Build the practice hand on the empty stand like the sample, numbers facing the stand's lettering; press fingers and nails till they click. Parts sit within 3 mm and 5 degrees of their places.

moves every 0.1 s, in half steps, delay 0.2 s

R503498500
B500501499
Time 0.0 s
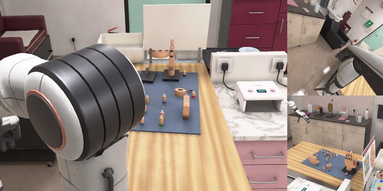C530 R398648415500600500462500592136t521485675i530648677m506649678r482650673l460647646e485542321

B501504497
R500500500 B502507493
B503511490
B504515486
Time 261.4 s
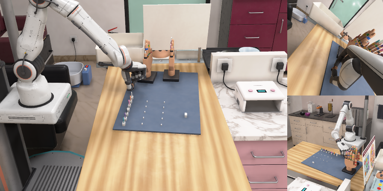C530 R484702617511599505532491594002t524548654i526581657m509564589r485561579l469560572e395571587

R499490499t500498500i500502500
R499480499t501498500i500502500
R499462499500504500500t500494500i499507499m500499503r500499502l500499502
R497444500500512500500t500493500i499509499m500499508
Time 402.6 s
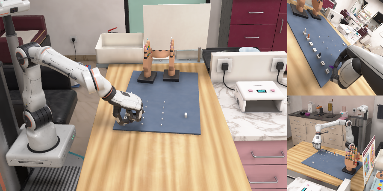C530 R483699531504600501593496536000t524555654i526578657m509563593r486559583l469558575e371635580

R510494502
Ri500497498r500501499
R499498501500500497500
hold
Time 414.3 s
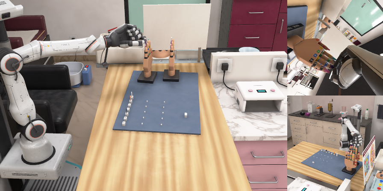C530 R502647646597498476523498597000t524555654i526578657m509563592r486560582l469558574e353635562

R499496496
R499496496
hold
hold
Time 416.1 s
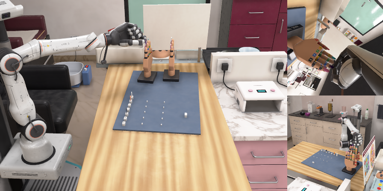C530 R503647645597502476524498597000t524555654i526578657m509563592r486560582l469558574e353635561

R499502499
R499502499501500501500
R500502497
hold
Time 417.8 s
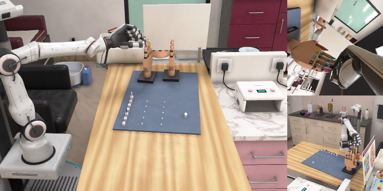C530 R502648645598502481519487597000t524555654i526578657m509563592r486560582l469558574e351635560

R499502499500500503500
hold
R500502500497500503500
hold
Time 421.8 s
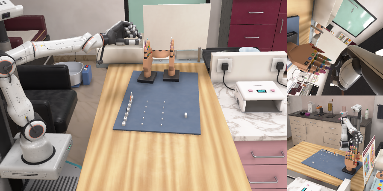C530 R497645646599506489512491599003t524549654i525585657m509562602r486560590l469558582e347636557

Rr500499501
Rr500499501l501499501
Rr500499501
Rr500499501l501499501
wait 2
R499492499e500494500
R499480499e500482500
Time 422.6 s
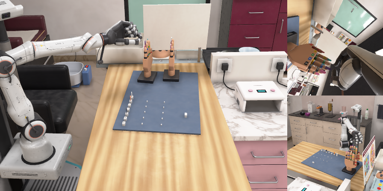C530 R497645647599506489512490599003t524549654i525586657m508562605r486557594l470555584e347636557

R500468497e500470500
R500460497e500462500
R499450499e500458500
R499448499e500458500
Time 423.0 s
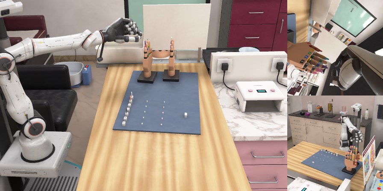C530 R497640647599506489512490599003t524549654i525586657m508562605r486557594l470555584e347632557

R500454497e500460500
R500458497e500460500
R499458499e500460500
R499456499e500460500
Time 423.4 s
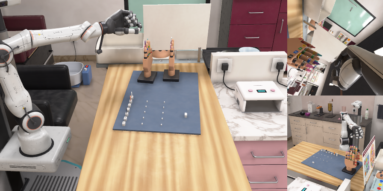C530 R497629647599506489512490599003t524549654i525586657m508562605r486557594l470555584e347623557

R499460499e500460500
R499462499e500460500
R499460499e500460500
R499458496e500460500
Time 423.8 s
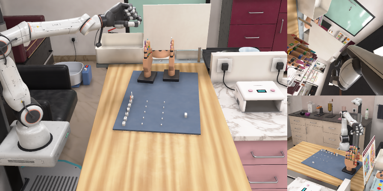C530 R497620647599506489512490599003t524549654i525586657m508562605r486557594l470555584e347614557

R499460496e500460500
R499460499e500460500
R499458499e500458500
R499456499e500458500
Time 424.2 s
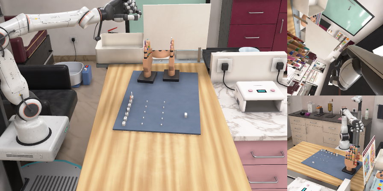C530 R497612647599506489512491599003t524549654i525586657m508562605r486557594l470555584e347606557

R500460497e500458500
R500470497e500458500
R500484497e500472500
hold
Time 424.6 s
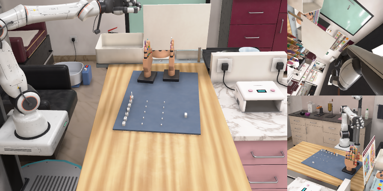C530 R497603647599506489512490599003t524549654i525586657m508562605r486557594l470555584e347596557

hold
hold
hold
hold
R500496497500504503500
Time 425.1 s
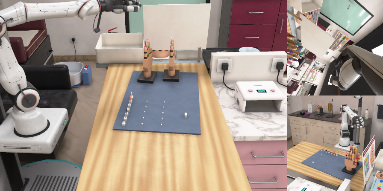C530 R497602647599506489512491599003t524549654i525586657m508562605r486557594l470555584e347593557

R501498499500508506500
R501502501501510510500
R503506500502512511500
R504508499502514511500
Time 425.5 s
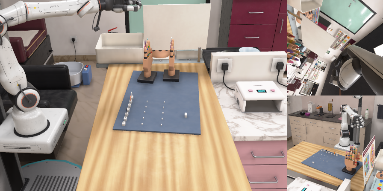C530 R497602647599509485516491598003t524549654i525586657m508562605r486557594l470555584e348593558

R506514500503520519500
R510518502507528526500
R514524504510534532500
R515528502512538535500
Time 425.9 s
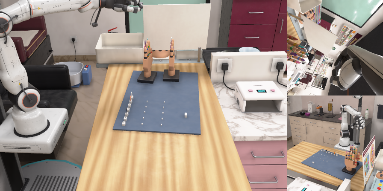C530 R499605647594521473530491595003t524549654i525586657m508562605r486557594l470555584e352592560

R514528501515540535500
R514526501519542534500
R516526499524542532500
R517526498524542530500
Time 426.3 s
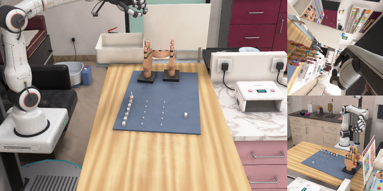C530 R501613646574547452558493581003t524549654i525586657m508562605r486557594l470555584e364592571

R519526497527542527500
R519526494530542524500
R516526491531542523500
R515526492531542520500
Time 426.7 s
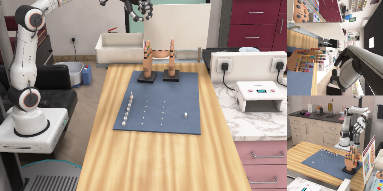C530 R504621646544571445581495558003t524549654i525586657m508562605r486557594l470555584e377596585

R516528491533544516500
R513530491536542513500
R511532488536542510500
R509534486538542509500
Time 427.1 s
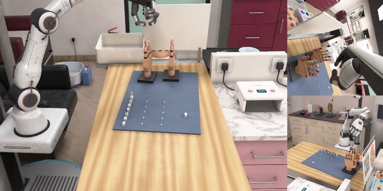C530 R506628645515589456596497527003t524549654i525586657m508562605r486557594l470555584e389601594

R509536489537540505500
R506536489535536500500
R502534490530530497500
R499528490524526497500
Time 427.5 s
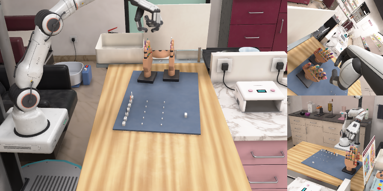C530 R507637644500598481600499496003t524549654i525586657m508562605r486557594l470555584e394603593

R499520493517518498500
R499514496510512499500
R497508497504506499500
R497502497501502499500
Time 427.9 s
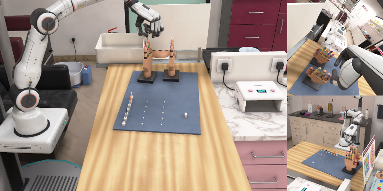C530 R508643643500600498598500479003t524549654i525586657m508562605r486557594l470555584e390600589

hold
hold
hold
hold
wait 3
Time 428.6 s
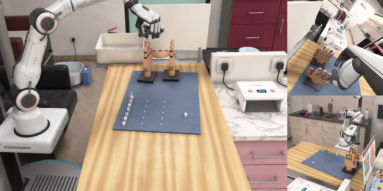C530 R508644643500600499597500477003t524549654i525586657m508562605r486557594l470555584e390600588

hold
R497498500
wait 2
R497498497
R496502498
R493508498
R494512500
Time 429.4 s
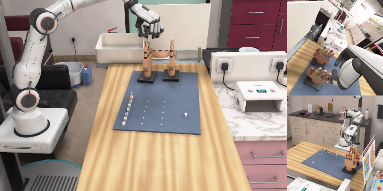C530 R507645644500600499597500477003t524549654i525586657m508562605r486557594l470555584e390600588

R497508500
R497506497
R497504497
R499502499
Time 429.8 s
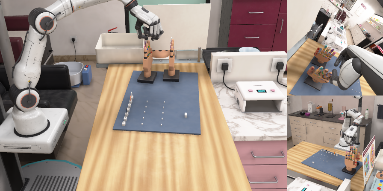C530 R507647644500600499597500477003t524549654i525586657m508562605r486557594l470555584e389600588

R500502497
R500502497
R500502497
hold
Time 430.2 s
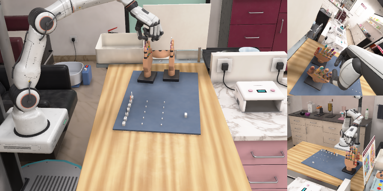C530 R507648644500600499597500477003t524549654i525586657m508562605r486557594l470555584e389600588

Rt501499501
hold
hold
hold
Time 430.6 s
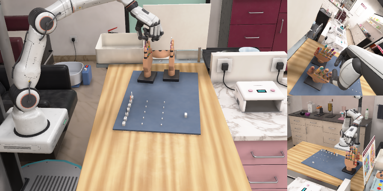C530 R507648644500600499597500477003t524549654i525586657m508562605r486557594l470555584e389600588

R499504499t500499502
R496508498
R496512498
R494518500
R494526500
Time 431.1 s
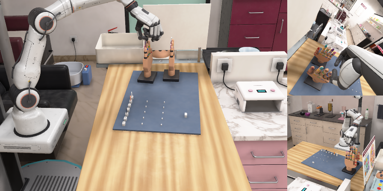C530 R507648644500600500597500477002t525550654i525586657m508562605r486557594l470555584e389599588

R494532500t500496503
R497532500
R499528499t499493506
R501518499t499492507
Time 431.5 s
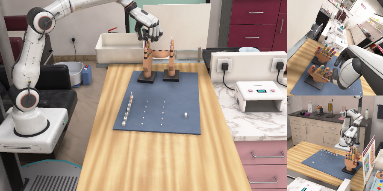C530 R506649644501600500597500477000t525553651i525586657m508562605r486557594l470555584e388599587

R503508497t499491508
R506502497t499491507
R504498496t500492506
R503494497t500494504
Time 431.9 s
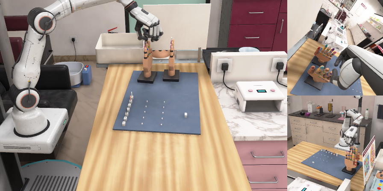C530 R507648644500600500597500477003t524549655i525586657m508562605r486557594l470555584e388599588

R502488496
R500482497t500499500
R497478497t500503498
Rt500505496
